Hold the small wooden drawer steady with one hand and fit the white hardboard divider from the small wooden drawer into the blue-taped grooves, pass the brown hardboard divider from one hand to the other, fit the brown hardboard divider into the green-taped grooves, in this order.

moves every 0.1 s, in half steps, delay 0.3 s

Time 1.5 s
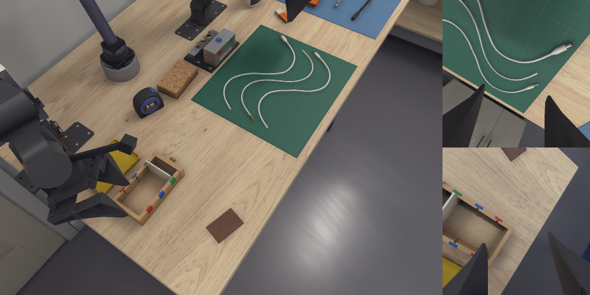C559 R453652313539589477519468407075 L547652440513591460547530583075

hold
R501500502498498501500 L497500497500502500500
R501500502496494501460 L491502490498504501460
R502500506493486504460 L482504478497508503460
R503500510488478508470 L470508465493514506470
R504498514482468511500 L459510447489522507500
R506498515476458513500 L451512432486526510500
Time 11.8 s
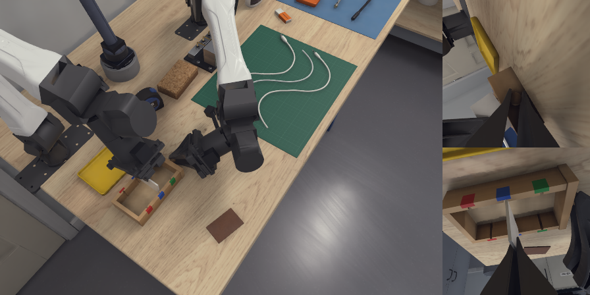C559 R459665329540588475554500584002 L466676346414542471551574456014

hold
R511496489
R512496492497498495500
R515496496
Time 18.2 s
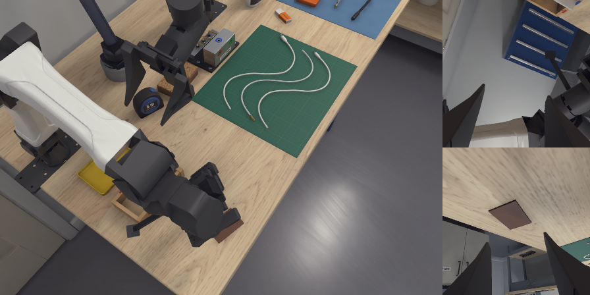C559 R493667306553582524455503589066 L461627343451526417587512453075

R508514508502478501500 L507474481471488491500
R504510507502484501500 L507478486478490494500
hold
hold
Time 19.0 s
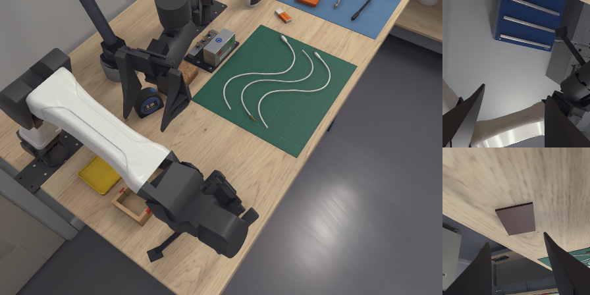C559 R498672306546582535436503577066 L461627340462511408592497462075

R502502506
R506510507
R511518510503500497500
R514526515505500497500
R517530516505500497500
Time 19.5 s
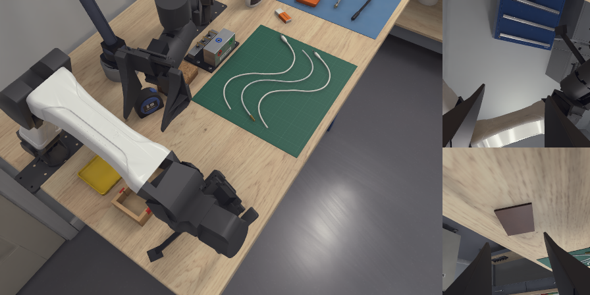C559 R498672306545582535436503577066 L461627340462510408592496462075

R518530514505500497500
R517528510
R512526505
R509524504
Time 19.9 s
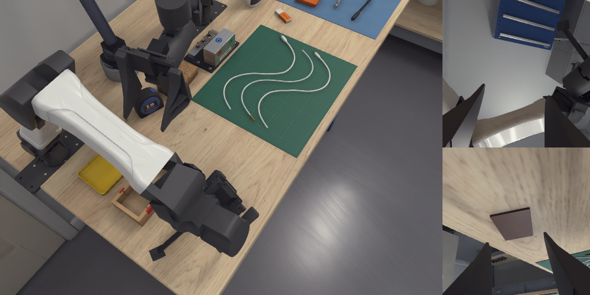C559 R499675308545582536436501577066 L461627340462510408592496462075

R507518502
R506512500
R506510500
R506510500502500499476
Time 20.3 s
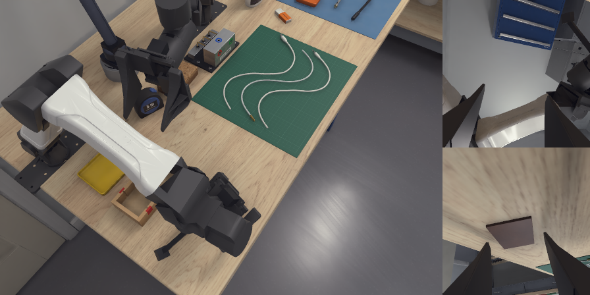C559 R500679309545581537436501576066 L461627340462510408592496462075

hold
R501508504502500501500
R500508506502500501495
hold
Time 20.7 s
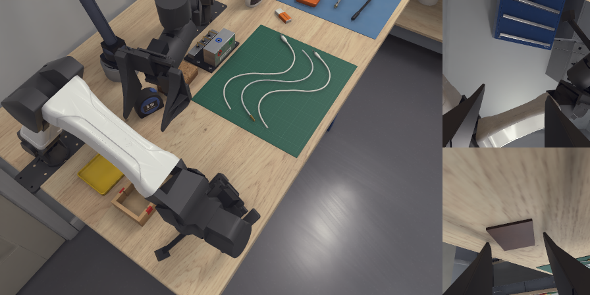C559 R500679309546581537436502577054 L461627340462510408592496462075

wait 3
R499504504
R499498504
R497486505502502501500 L505494495
R495472505504504501500 L508494492
R488456508509510502500 L518498481
R478444512515516502500 L525500470
R469440523526524503500 L533504462
R458442530535532505500 L535504460497502497500
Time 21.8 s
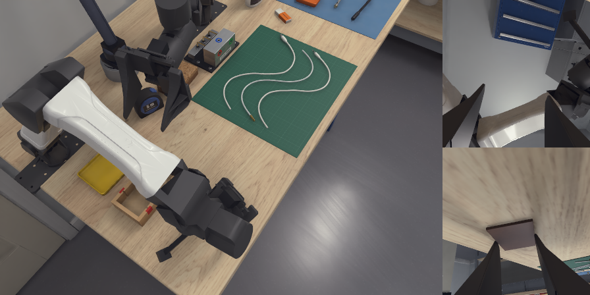C559 R501679308546581537436502577044 L462627340463510408593496462075

R452446536541538508500 L529504467
R451446540546542508500 L518502476
R451444542548544508500 L509504487
R453442542548546508500
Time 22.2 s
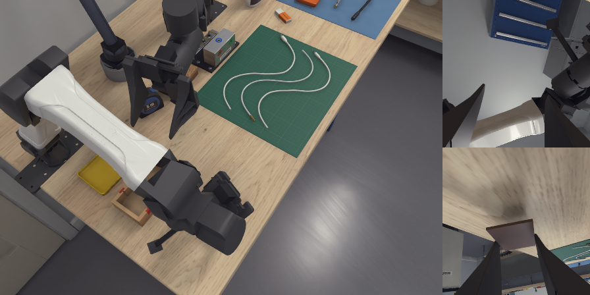C559 R498671309550578537443497582044 L466628335464509407593496464075

R453442542550546507500
R455442541550546507500
R457444539550546507500
R457442539550546507500
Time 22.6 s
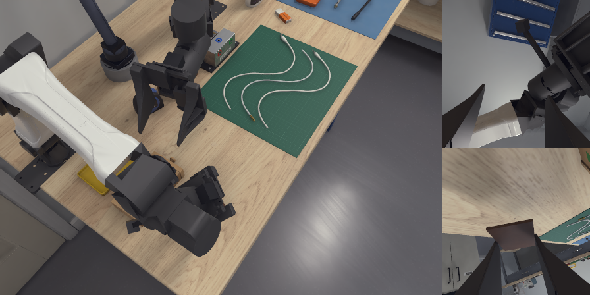C559 R490663313555573541460480589044 L469628332464509407593495463075

R456440537549546505500
R458440536547544506500
R460440536547544506500
R463442533547544504500
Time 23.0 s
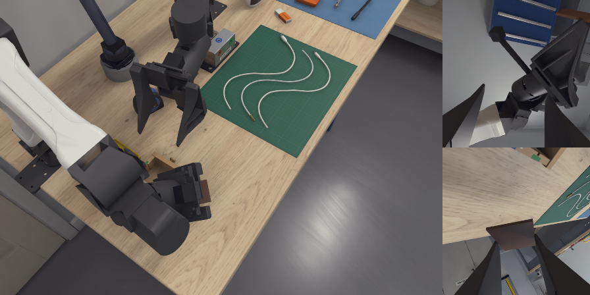C559 R483656317562566542480461590044 L469628332463509407593495463075

R467446532545540505500
R470452527540536504500
R477458523534530503500
R482464519527524501500
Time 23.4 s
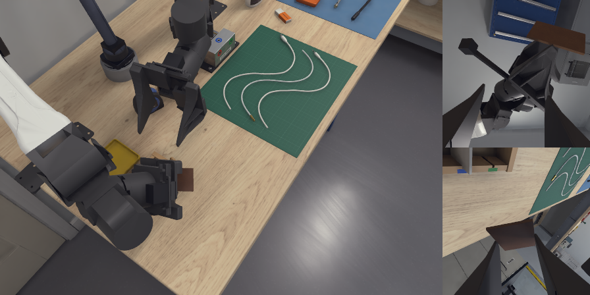C559 R475648321568560541500443582044 L469628332463509407593495463075

R488472516523518500500
R492478510516514500500
R496484507512510499500
hold
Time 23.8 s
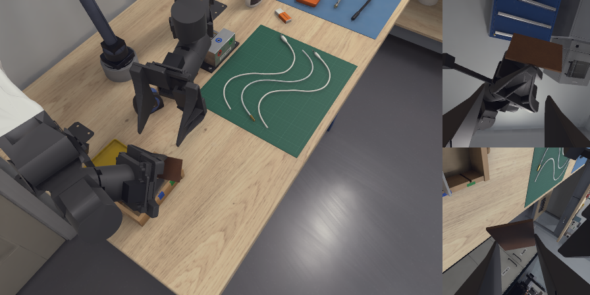C559 R470642325574555538515431570044 L469628332463509407593495463075

hold
hold
hold
L503502495501504502500
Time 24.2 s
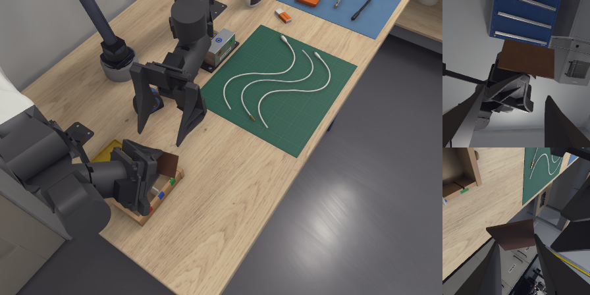C559 R469640326575554538519427566044 L469628332463509407593495463075

L504504493502506506500
L506510490503508510500
L505514488503508512500
L499516488503506510500
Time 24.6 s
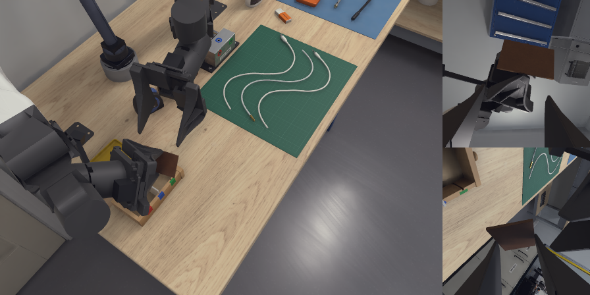C559 R469640326576554537520427565044 L469628331463509408593495462075

L494512487
L491506490499500502500
L492502492498498499500
L494502491495494495500
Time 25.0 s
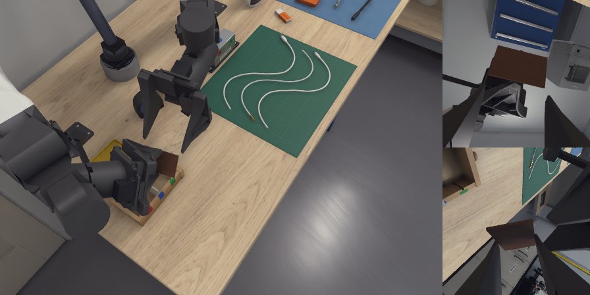C559 R469640326576554537520427565044 L471631330461510409592499461075

L497506488494492493500
L500510485494490491500
L504512484495490491500
L505508488495492491500
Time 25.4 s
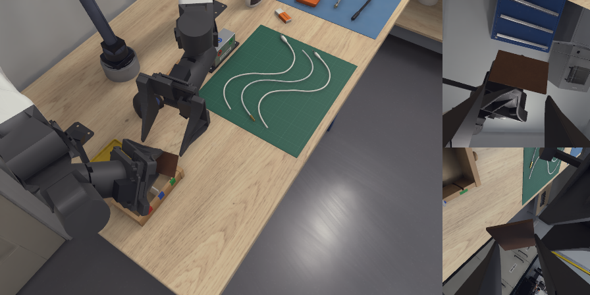C559 R469640326576554537520427565044 L469632329461510409592499461075

hold
hold
L505498495
hold
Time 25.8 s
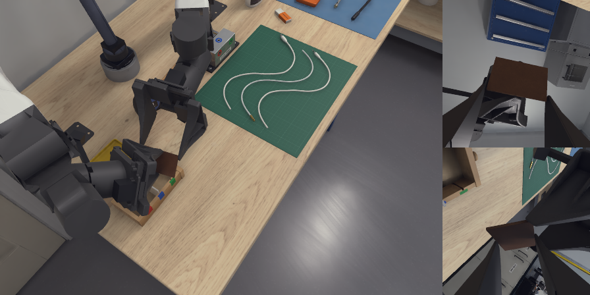C559 R469640326576554537520427565044 L468634328464510407593496464075

L503498495497498497490
hold
hold
L503498495498498499493
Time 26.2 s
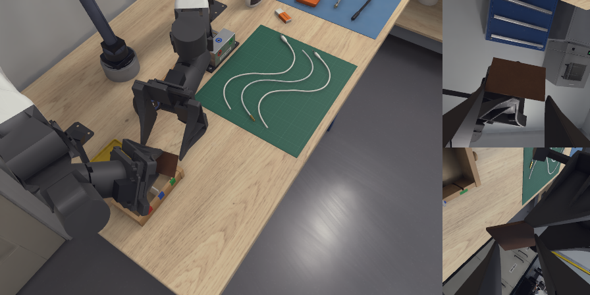C559 R469640326576554537520427565044 L469634328465510407593495464075

hold
hold
R502494501504500499522 L503498497498498499504
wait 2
R501496504
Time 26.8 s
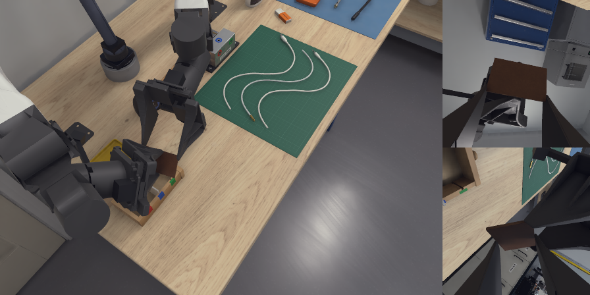C559 R469640326576554537519427565055 L469634328465510407593495464069

hold
R499496504
R499494502
R493488498
R488484493502500499500
R478482487498500501500 L501502498499500496500
R469488486495500503460 L498506499502500493500
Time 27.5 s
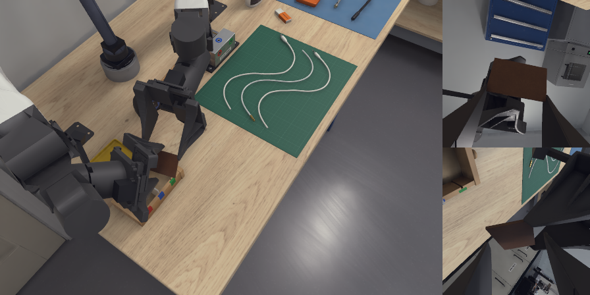C559 R469640325576554537519427565066 L469634328465510407593495465069

R463502485488502508500 L494514502511504489500
R457520487479506514500 L491524505520506482500
R453542488466510520500 L488540509531508477500
R449560487457512526500 L486556516540510471500
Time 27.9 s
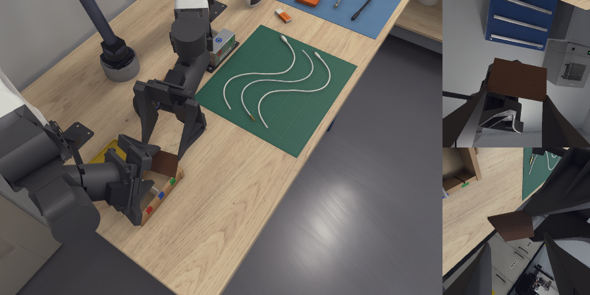C559 R468638323577554535520428566064 L469634328465510407593495465069

R449572481450516528500 L483570521547510469500
R450578470446518529500 L484578527551510466500
R453578465442520530500 L486582531553510465500
R456578460441520528500 L488586534555510465500
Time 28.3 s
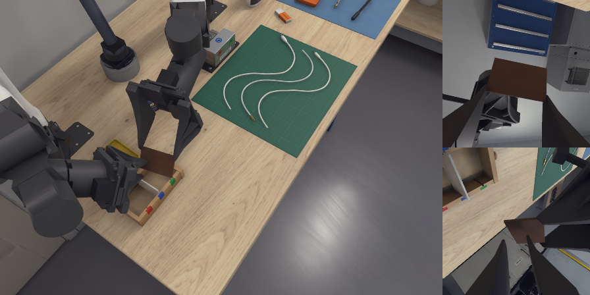C559 R461641323574561528526436572026 L467634327463518409592490461069

R458572458441522528500 L491582538555510465500
R457568456441522526500 L492580539553510465500
R461560457445522525500 L494574541551510466500
R466550457450522522500 L499568542546510469500
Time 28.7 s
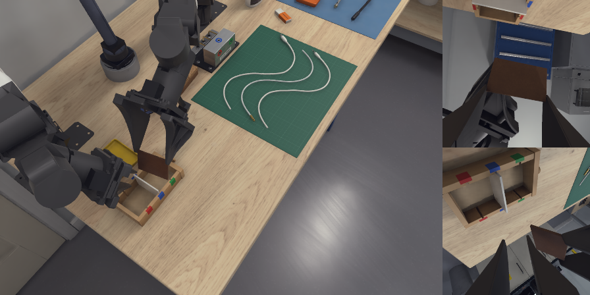C559 R454652323566575508538458582026 L463640328463539416588486454069

R475538461459520515500 L502558539539508475500
R480526466466518511500 L505548536532506479500
R488514470475514507500 L506536529525504485500
R494508477 L506526521518502489500
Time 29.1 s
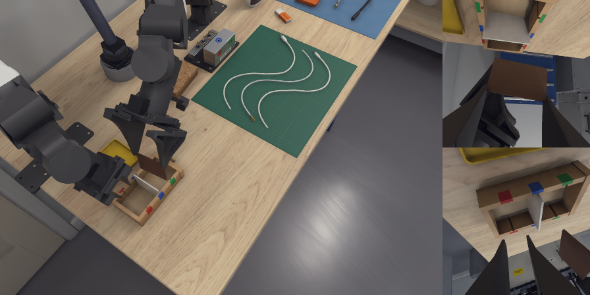C559 R448662321556582486547483587026 L460647330466559427583483447069

R497502480488508501500
L504514514509502494500
hold
hold
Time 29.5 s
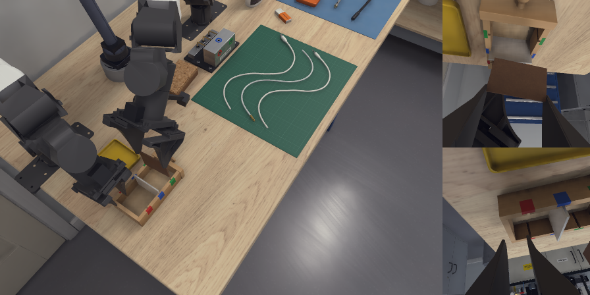C559 R445666318550582473552497585026 L460651333469570435581484443069

hold
hold
R505508495 L502508501
R506516492 L501510502
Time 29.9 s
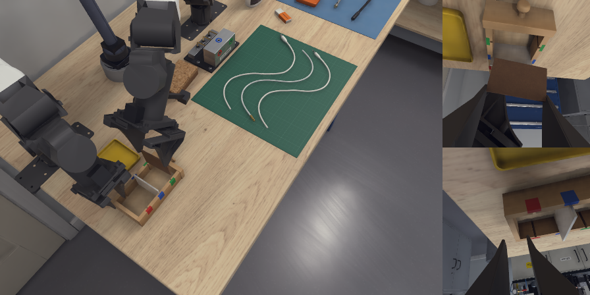C559 R445666317549582470553499585026 L460652334469572438580484442069

R510526489496504499500 L501512502503500497500
R511528487 L500514500
R512526484 L499516498503502495500
R512522484 L499516498
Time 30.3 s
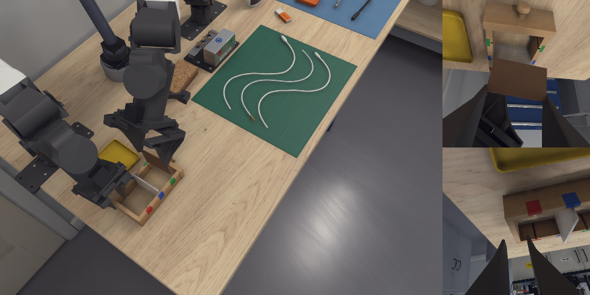C559 R445668317549582470553499585026 L460653334469572438580484442069

R511520487 L500516500505502495500
R510518489495502495500 L502516499
R508514490 L502514499
R508508492 L502516501505502497500
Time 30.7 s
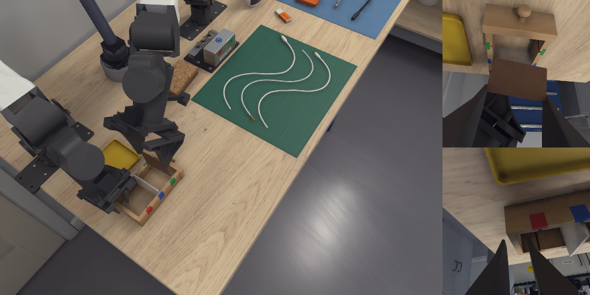C559 R445673316548583470554500584026 L460654334470573439580484442069

L501516502
L501514502
hold
hold
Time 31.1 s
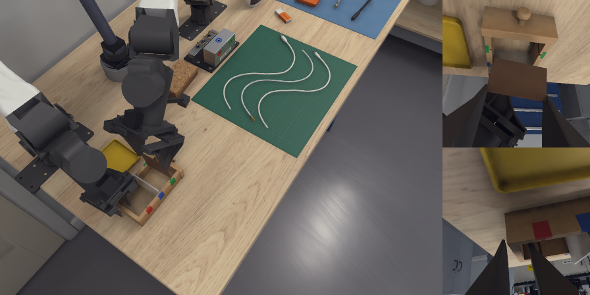C559 R446675316548582469554500584026 L460656333470574440580484442069

hold
R501500496498502499474
hold
hold
hold
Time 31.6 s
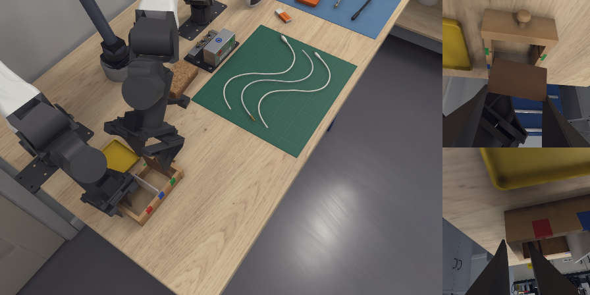C559 R446675315549581468554501584026 L460657333470574440580485441069

hold
hold
L498512499499502498500
L495516497498504501500
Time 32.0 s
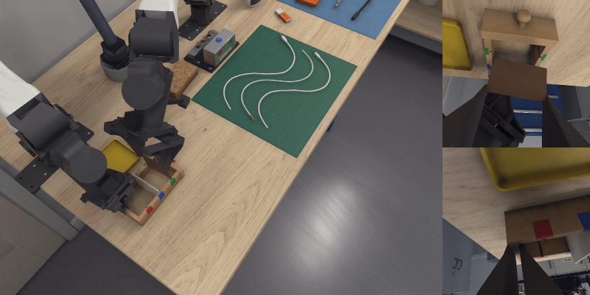C559 R446675315549581468554501584007 L460657333470574440580485441069

L493520496
L490518492
L488508493497504503500
L487502497497502503500
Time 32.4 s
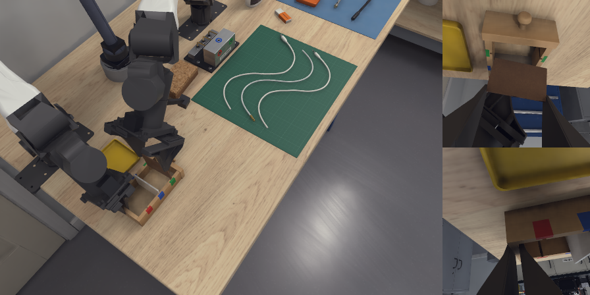C559 R446675315549581468554501584007 L460658334470575441579485441069

L489500499
L490500503
L491498505
L493496506501502504500
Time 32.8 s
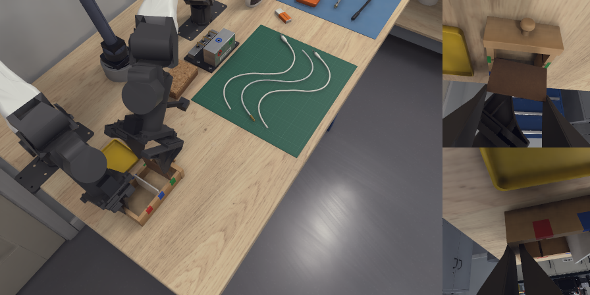C559 R446675315549581468554501584007 L459660334469575441579485441069

L494498508
L494498510
L495500514503504503500
L497500513
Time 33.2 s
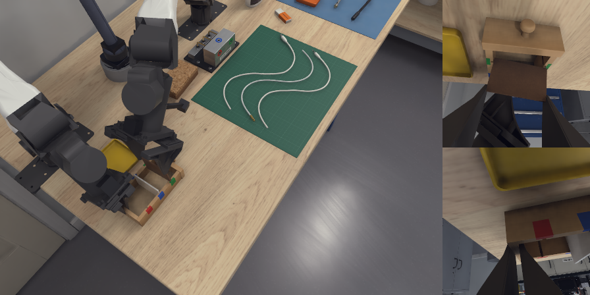C559 R446675315549581468554501584007 L459660334470574440579484441069

L495500514
L493500512
L489500511503502505500
L486498508
L486498508503500505500
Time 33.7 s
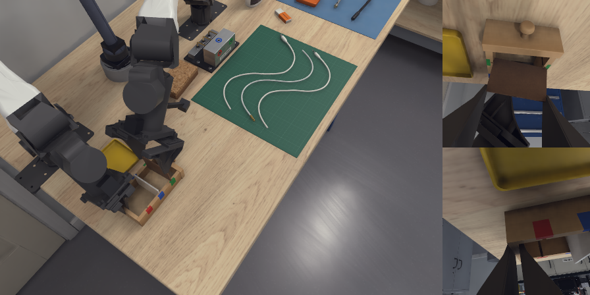C559 R446675315549581468554501584007 L459660334470574440579484441069

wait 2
L488502509505502505500
hold
L489502511507502504500
L489502511
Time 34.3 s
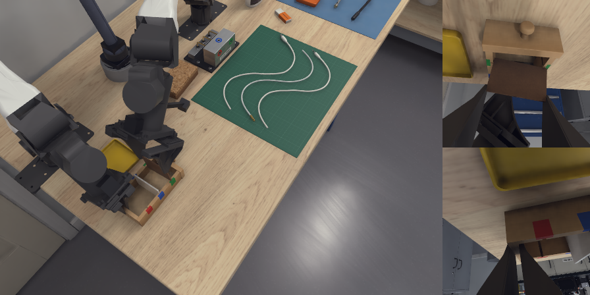C559 R446675315549581468554501584007 L459660334470574440579484441069

hold
L489506511505504505500
L491506513
L493506514
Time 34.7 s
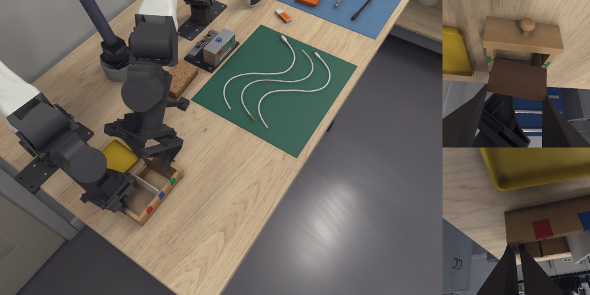C559 R446675315549581468554501584007 L458659334470574440579484441069

hold
L494504516
L494502516505504503500
hold
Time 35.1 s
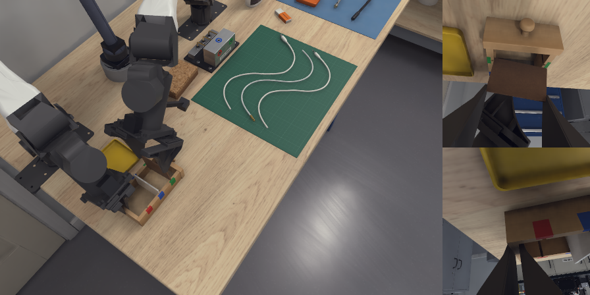C559 R446675315549581468554501584007 L459660334470574440579484441069

L491500513
L488498508503502505500
L489496505
L488496503501500504500
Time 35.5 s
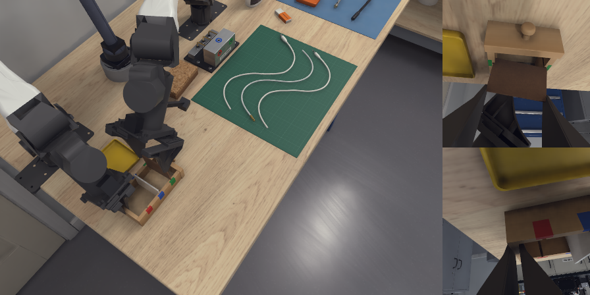C559 R446675315549581468554501584007 L458660335469574441579485440069

hold
hold
L489502507506500507500
L490506511508500508500
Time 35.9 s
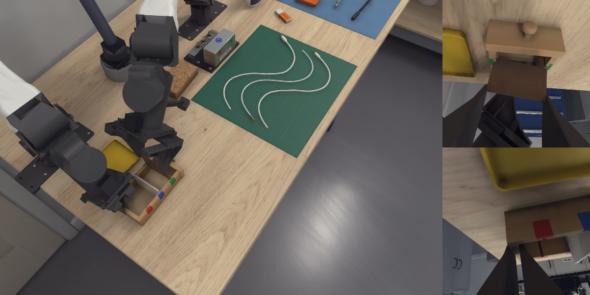C559 R446675315549581468554501584007 L458660335469574441579485440069

L490506511509500510500
L492508510509500512500
L492508510511500511500
L492508510512502513500
L492512510512502513500
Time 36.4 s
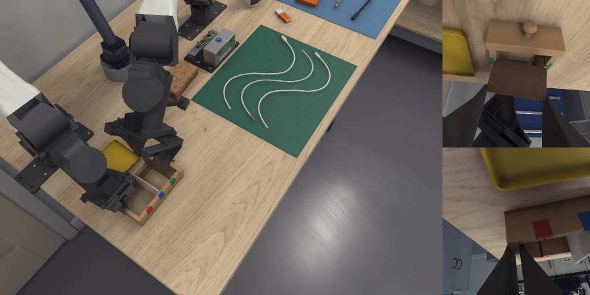C559 R446675315549581468554501584007 L458660335469574441579486440069

L493514512512502513500
L491516513511502511500
L491516513513500511500
hold
